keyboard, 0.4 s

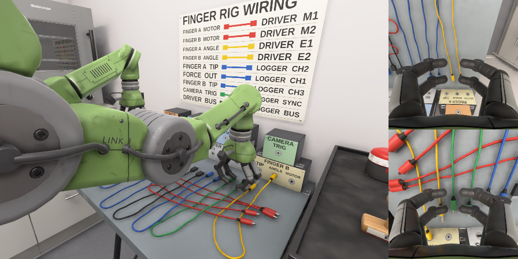R 130 346 505, 0 100 -1, -73 1 69, 20, tips 18 -18 131, 18 18 131, -18 19 130, -18 -18 130. L -222 238 695, 1 100 0, -76 0 65, 20, tips 18 18 131, 18 -18 131, -18 -18 131, -18 18 131. Base. Camera 370, 0 32 95, 100 -1 0

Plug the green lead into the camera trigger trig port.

R> f1 x1 L> d1
